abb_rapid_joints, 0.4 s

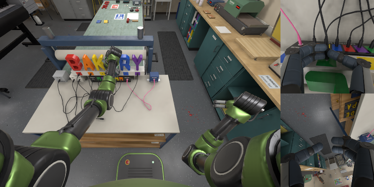R joints 43 7 135 -11 -104 -120, 422 -486 176, 49 11 -86, 11 98 19, 18, tips 0 -18 130, 12 17 130, -12 17 130. L joints -5 50 53 -37 -100 -96, 741 222 104, 2 -7 -100, 7 99 -7, 1, tips 0 9 125, 12 -9 130, -12 -10 131. Torso joints 585. Base. Head 0 55. Camera 104 -1 760, 57 0 -82, 0 -100 0
T_ROB_R: MoveAbsJ [43.0,6.7,134.6,-10.9,-103.7,-120.0], vmax, fine, tool0;
T_ROB_R: g_MoveTo 17.7;
T_ROB_R: Set_thumb [0.0,-17.9,129.6];
T_ROB_R: Set_index [11.5,16.9,130.2];
T_ROB_R: Set_middle [-11.5,16.9,130.0];
T_ROB_L: MoveAbsJ [-4.6,49.6,53.3,-36.5,-99.7,-96.3], vmax, fine, tool0;
T_ROB_L: g_MoveTo 1.4;
T_ROB_L: Set_thumb [0.0,8.8,125.2];
T_ROB_L: Set_index [11.5,-9.1,129.6];
T_ROB_L: Set_middle [-11.5,-10.3,130.6];
Set_torso [585.1];
Set_base [0.0,0.0,0.0];
Set_head [-0.1,55.0];

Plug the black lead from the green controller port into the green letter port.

T_ROB_R: MoveAbsJ [42.7,6.8,134.3,-11.1,-103.6,-119.9], vmax, fine, tool0;
T_ROB_R: g_MoveTo 18.0;
T_ROB_R: Set_thumb [0.0,-18.0,129.4];
T_ROB_R: Set_index [11.5,17.6,130.3];
T_ROB_R: Set_middle [-11.5,17.6,130.2];
T_ROB_L: MoveAbsJ [-4.6,51.5,50.1,-36.4,-98.2,-95.3], vmax, fine, tool0;
T_ROB_L: g_MoveTo 0.0;
T_ROB_L: Set_thumb [0.0,-7.6,112.7];
T_ROB_L: Set_index [11.5,6.2,119.3];
T_ROB_L: Set_middle [-11.5,7.5,118.7];
